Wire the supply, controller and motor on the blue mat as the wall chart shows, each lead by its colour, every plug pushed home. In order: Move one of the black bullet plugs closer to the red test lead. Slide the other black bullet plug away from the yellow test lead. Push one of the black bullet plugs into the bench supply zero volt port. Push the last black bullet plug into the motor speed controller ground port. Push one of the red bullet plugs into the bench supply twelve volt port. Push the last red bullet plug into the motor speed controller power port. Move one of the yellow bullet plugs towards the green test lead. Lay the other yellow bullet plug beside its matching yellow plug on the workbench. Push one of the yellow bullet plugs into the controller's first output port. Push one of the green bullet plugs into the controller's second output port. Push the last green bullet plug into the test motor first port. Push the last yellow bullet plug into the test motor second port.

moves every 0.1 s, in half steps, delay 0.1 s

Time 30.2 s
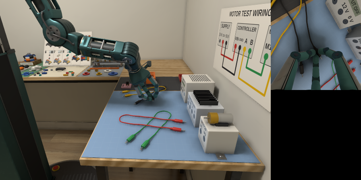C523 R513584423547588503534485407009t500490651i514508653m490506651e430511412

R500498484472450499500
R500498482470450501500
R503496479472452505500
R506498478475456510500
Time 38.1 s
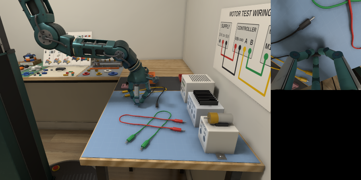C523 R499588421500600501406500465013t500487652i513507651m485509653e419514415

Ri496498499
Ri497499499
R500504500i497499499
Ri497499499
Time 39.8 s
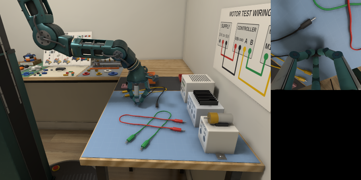C523 R499586421503600500409503460013t500488652i513507651m485509653e417515415

R485492490496456486500i497501499
R487494491496450486500i497501499
R489496491493448486500i497501499
R491498489492448491500i497501499
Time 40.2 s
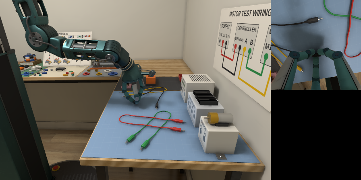C523 R496584419515599501429511430013t500488652i513507651m485509653e410516413

R491500489491448495500i497501499
R494500489490446499500i497501499m508494496
R495500488489446501500i497501499
R497500485490448502500i497501499
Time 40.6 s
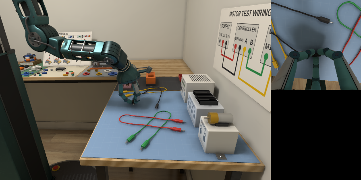C523 R494584417518598501458508409013t500488652i513507651m485509653e413515412

R496502483490452502500i497501499m508494496
R500504482492458503500i497501499m509494496
R504508480494468510500i497501499
R507510480497480513500i497501499
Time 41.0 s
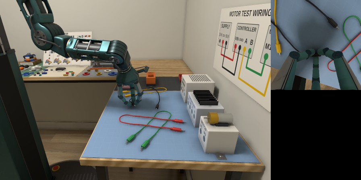C523 R493585412516599500497500400013t500488652i513507651m485509653e423513409

R510512482498490511500i497501499
R508510488501496508500t500501500i498501500m504497498
R502504494t500499500i500500501m500500499
R498500499500502500500i501501500m499500500
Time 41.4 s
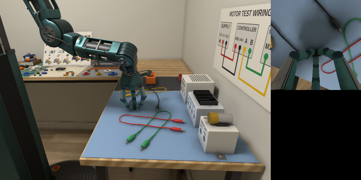C523 R495587409508600500504500400013t500487652i513507651m484509653e429511407

R500500500t500498500i502501500m499501500
Rt500497500i503501500m499501500
Rt500497500i503502500m498501500
Rt500494500i504502500m497502499
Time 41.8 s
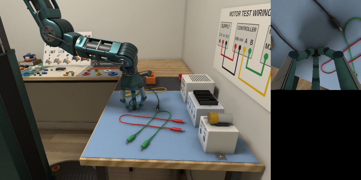C523 R495587409509600500503500400017t500485652i514508651m483510653e429511407

hold
Rt500496501i502501501m499500500
Ri501501501
hold
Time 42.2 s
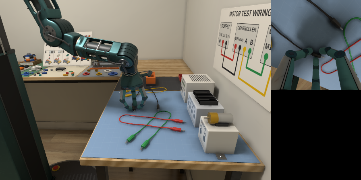C523 R495587409509600500503500400026t500479652i518510652m480511653e429511407

Rt500499500
R500498500
R500492500
R500484500
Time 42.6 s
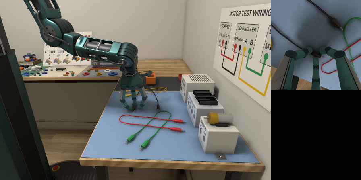C523 R495587409509600500503500400027t500478653i518511652m481511653e429511407

R500474500
R499468502
R500464500
R500470500
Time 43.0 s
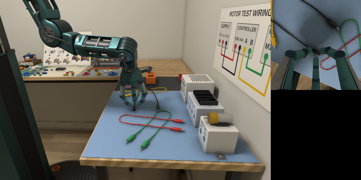C523 R495581409509600500503500400027t500478653i518511652m481511653e427511408

R500480500
R500490500
hold
hold
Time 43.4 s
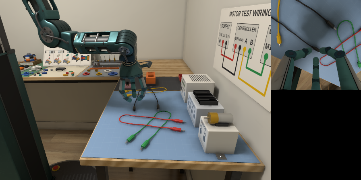C523 R495577409509600500503500400027t500478653i518511652m481511653e427511408

hold
R501500480493488502500
R503502460486474504500
R506502441480464504500
R505502430475458505500
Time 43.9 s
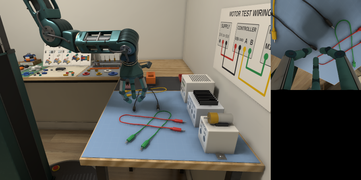C523 R495577403508600494516493402027t500478653i518511652m481511653e431510406

R505502425472454505500
R504502422472452508500
R500500421474450509500
R497498421474450509500
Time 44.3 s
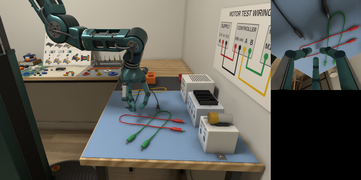C523 R496578386509597477549476416027t500478653i518511652m481511653e438506403

R494498421475450513500
R493498423477450514500
R488496426480450517500
R483492427482450521500
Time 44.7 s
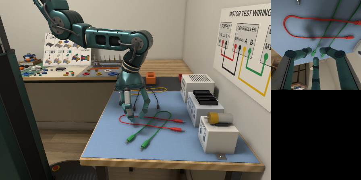C523 R495577368511593465579470446027t500478653i518511652m481511653e442504400

R482486429483450525500
R481482433485450527500
R478478436488452529500
R477474441490456533500
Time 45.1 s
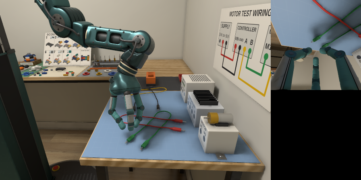C523 R490574353509590458597483483027t500478653i518511652m481511653e443502397

R478466443490458536500
R476460448491458537500
R475454452493460542500
R477448456495462543500
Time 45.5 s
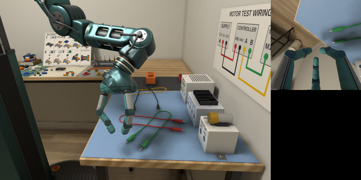C523 R486567342500589455599506512027t500478653i518511652m481511653e444501395

R477440462495466546500
R479436466493468547500
R481432473495472549500
R480428477495474551500
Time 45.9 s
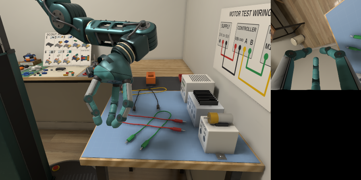C523 R480553332481583448582543538027t500478653i518511652m481511653e446499395

R480426483495476551500
R479430487495478549500
R482440490495482543500
R487450494495486536500
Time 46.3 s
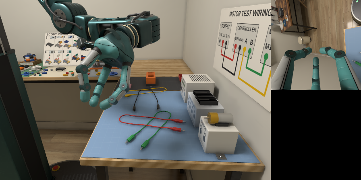C523 R476538328464573442557567548027t500478653i518511652m481511653e446500395

R491462495496490526500
R494474498497494519500
R497486497
R498496499500498503500
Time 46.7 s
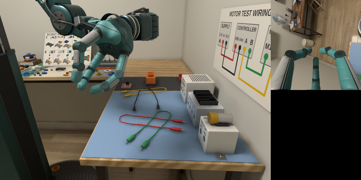C523 R473529327454562437537579550027t500478653i518511652m481511653e445501397

hold
hold
hold
hold
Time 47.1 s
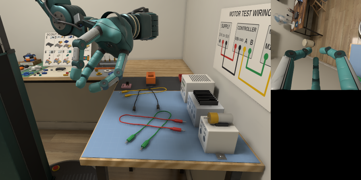C523 R473528327454562436536579550027t500478653i518511652m481511653e445501397

hold
B501500503
B503500511
B505500523
R503500503 B508500536
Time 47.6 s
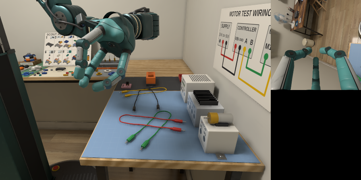C523 R475528329455562436535578551027t500478653i518511652m481511653e446501398

B511500547
R505500504 B514501557
B516501564
B517501569
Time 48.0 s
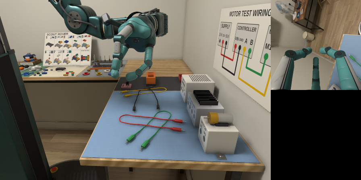C523 R495529348467562429526578556027t500478653i518511652m481511653e454501411

B518501573
B518501576
B518501577
B518501575
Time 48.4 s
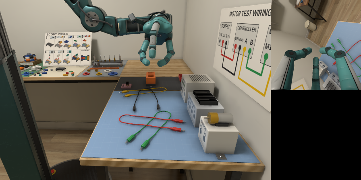C523 R513529373482562424514579560027t500478653i518511652m481511653e459501424

B518501571
B516501565
B514501558
B511501548
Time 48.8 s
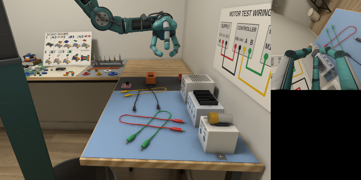C523 R527529407500562421500579562027t500478653i518511652m481511653e463501446

B509501537
B506500525
R498500496 B504500513
R500500494
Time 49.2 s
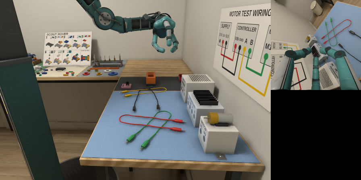C523 R529528419507562422495579562027t500478653i518511652m481511653e463501453

hold
hold
hold
hold
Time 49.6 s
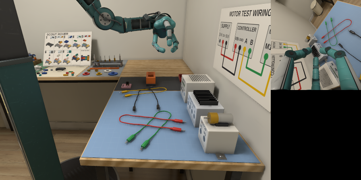C523 R530528419507562422495579562027t500478653i518511652m481511653e463501453

hold
hold
R500506500e500506500
R500518500e500518500
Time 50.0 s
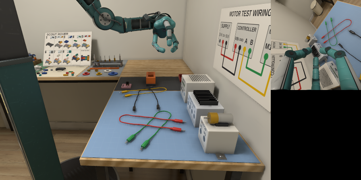C523 R530529419507562422495579562027t500478653i518511652m481511653e463501453

R500528500e500530500
R500538500e500538500
R500548500e500540500
R500552500e502540501
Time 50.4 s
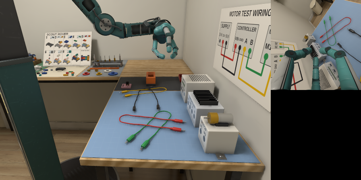C523 R530536419507562422495579562027t500478653i518511652m481511653e463507453

R500546500e502540501
R500540500e500540500
R500538500e500540500
R500538500e500540500
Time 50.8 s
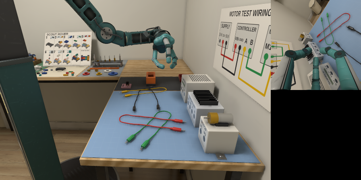C523 R530547419507562422495579562027t500478653i518511652m481511653e463518453

R500538500e500540500
R500540500e500540500
R500540500e500540500
R500540500e500540500
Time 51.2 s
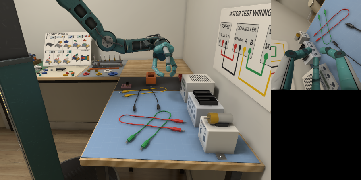C523 R530556419507562422495579562027t500478653i518511652m481511653e463526453

R500538500e500540500
R500538500e500540500
R500540500e500540500
R500540500e500540500
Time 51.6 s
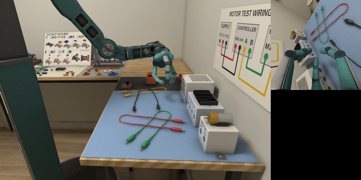C523 R530564419507562422495579562027t500478653i518511652m481511653e463533453

R500536500e500540500
R500528500e498540499
R500516500e498530499
hold
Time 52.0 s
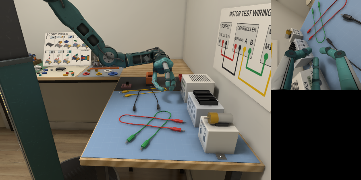C523 R530571419507562422495579562027t500478653i518511652m481511653e463543453

hold
hold
hold
hold
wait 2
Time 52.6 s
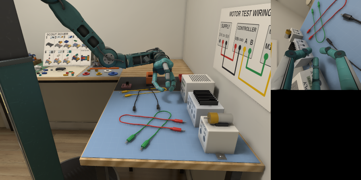C523 R530571419507562422495579562027t500478653i518511652m481511653e463543453

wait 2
R482514487500502500500
R466528476
R458542469500504500500
R462548470
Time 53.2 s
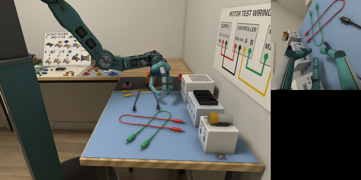C523 R524576414505562422496578562027t500478653i518511652m481511653e457547450

R471550478
R484546488
R495534496
R498520499
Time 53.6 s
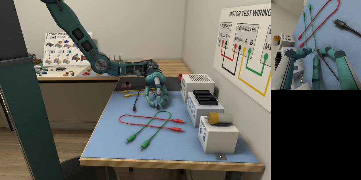C523 R520586411505562422496579562027t500478653i518511652m481511653e455549449

R500510500
hold
hold
Rt500503500i498499500m503498500
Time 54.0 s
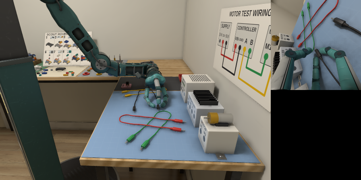C523 R520586411505562421497579562026t500478653i518511652m481511653e455549449

R500508500t500509500i493496500m505497500
R498510499t500510500i492495500
Rt500505500i496498500m504497500
Rt500503500i496498500m504498500
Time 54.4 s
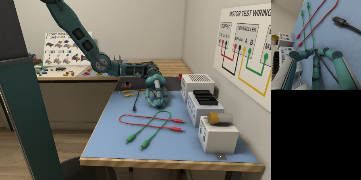C523 R520587411506562421497579562013t500487653i513507653m486508652e455549449

R497508497500502503500t500502499i497498498m503498499
Rt500505497i493496496m507496496
Rt500507496i490494494m510495494
hold
